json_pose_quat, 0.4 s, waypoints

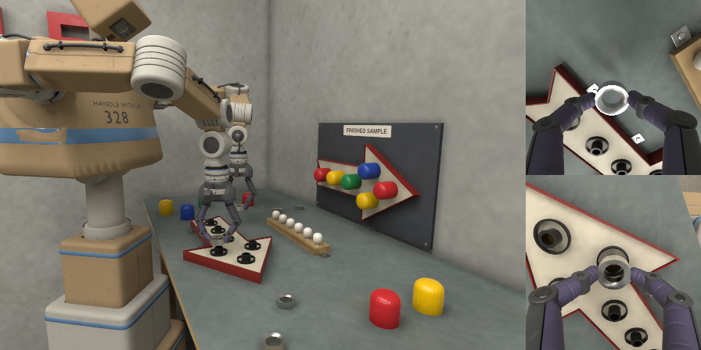R 360 -64 65, 0 0 -100, -100 -1 0, 29, tips 0 -22 145, 0 23 146. L 344 221 75, 1 1 -100, 100 0 1, 30, tips 0 22 146, 0 -24 146. Base. Camera 606 -811 351, -17 97 -16, 98 17 0
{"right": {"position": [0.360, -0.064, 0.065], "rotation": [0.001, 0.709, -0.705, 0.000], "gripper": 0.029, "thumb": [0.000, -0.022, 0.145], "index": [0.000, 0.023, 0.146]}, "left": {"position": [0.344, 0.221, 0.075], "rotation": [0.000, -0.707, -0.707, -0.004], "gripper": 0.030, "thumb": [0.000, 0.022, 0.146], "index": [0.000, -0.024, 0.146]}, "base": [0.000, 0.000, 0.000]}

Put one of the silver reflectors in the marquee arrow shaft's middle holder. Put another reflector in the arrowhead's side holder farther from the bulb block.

{"right": {"rotation": [0.000, 0.709, -0.705, -0.001], "gripper": 0.014, "thumb": [0.000, -0.002, 0.137], "index": [0.000, -0.007, 0.133]}, "left": {"position": [0.314, 0.115, 0.071], "rotation": [0.001, -0.709, -0.705, 0.001], "gripper": 0.015, "thumb": [0.000, 0.001, 0.138], "index": [0.000, 0.006, 0.133]}}
